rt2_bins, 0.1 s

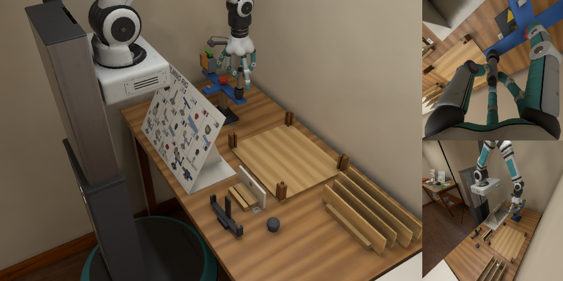R 476 15 262, 0 0 -100, 100 5 0, 16, tips 0 -14 146, 89 -29 145, 9 13 146, -10 14 147, -89 -29 145. Base. Camera -225 -1072 1024, 36 68 -64, 87 -49 -4

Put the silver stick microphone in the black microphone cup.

0 128 128 127 127 127 128 253 128 128 128 128 128 128 128 128 128 128 128 128 128 128 128 128 128 128
